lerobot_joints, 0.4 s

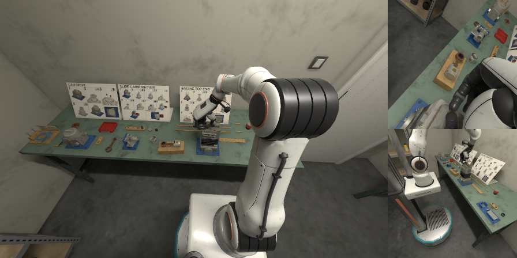R joints -5 16 104 7 75 -124, 540 117 1032, 0 -22 -98, -8 97 -21, 0, tips 24 53 154, 26 78 157, 9 62 103, -14 57 92, -30 56 83. Torso joints 569. Base. Head 3 49. Camera 19 161 1632, 65 3 -76, 5 -100 0
{"j1.pos": -4.8, "j2.pos": 16.4, "j3.pos": 103.8, "j4.pos": 6.9, "j5.pos": 74.7, "j6.pos": -123.7, "grip.pos": 0, "thumb_x.pos": 24.3, "thumb_y.pos": 53.3, "thumb_z.pos": 154.5, "index_x.pos": 26.0, "index_y.pos": 77.9, "index_z.pos": 156.8, "middle_x.pos": 8.7, "middle_y.pos": 61.9, "middle_z.pos": 103.4, "ring_x.pos": -13.9, "ring_y.pos": 56.8, "ring_z.pos": 92.1, "little_x.pos": -30.0, "little_y.pos": 55.7, "little_z.pos": 83.1, "t1.pos": 569.3, "forward.pos": 0.0, "left.pos": 0.0, "turn_left.pos": 0.0, "pan.pos": 3.1, "tilt.pos": 49.5}

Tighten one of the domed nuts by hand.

{"j1.pos": -1.9, "j2.pos": 5.7, "j3.pos": 119.3, "j4.pos": 26.0, "j5.pos": 48.0, "j6.pos": -90.9, "grip.pos": 0, "thumb_x.pos": 25.3, "thumb_y.pos": 64.1, "thumb_z.pos": 149.8, "index_x.pos": 28.1, "index_y.pos": 66.5, "index_z.pos": 151.3, "middle_x.pos": 8.8, "middle_y.pos": 61.9, "middle_z.pos": 97.4, "ring_x.pos": -13.9, "ring_y.pos": 57.2, "ring_z.pos": 85.8, "little_x.pos": -29.2, "little_y.pos": 57.3, "little_z.pos": 77.7, "t1.pos": 569.2, "forward.pos": -0.1, "left.pos": 0.1, "turn_left.pos": 0.0, "pan.pos": 3.2, "tilt.pos": 49.5}
